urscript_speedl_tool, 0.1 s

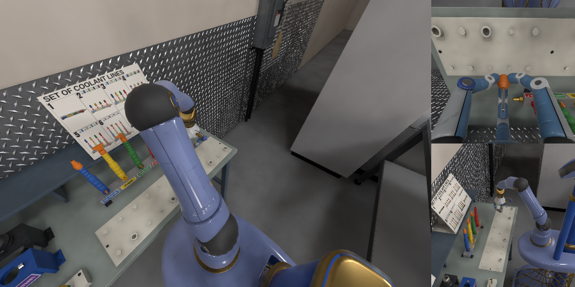R -119 601 531, -1 100 0, -93 -1 -36, 16, tips 0 -15 145, 14 9 145, -14 8 145. Base. Camera 730, 0 74 67, 100 0 0

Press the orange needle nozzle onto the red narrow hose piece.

speedl(in_tool([-0.085, 0.192, -0.177, 0.00, 0.00, 0.00]), a=5)
rq_move(231)
set_thumb([0.000, 0.000, 0.000])
set_index([0.000, 0.000, 0.000])
set_middle([0.000, 0.000, 0.000])
set_base([0.000, 0.000, 0.00])
